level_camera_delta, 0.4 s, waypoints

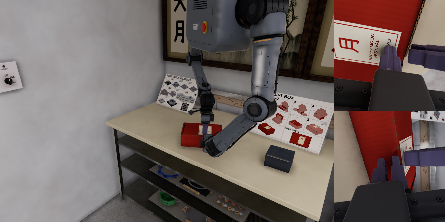R 205 664 1126, -8 33 94, 6 -94 33, 12. L 216 638 1177, 1 100 4, -19 4 -98, 0. Base. Camera 1533, -1 39 92, 100 2 0

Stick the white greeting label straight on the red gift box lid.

R486467425500500500500 L484431511500500500500 B500500500
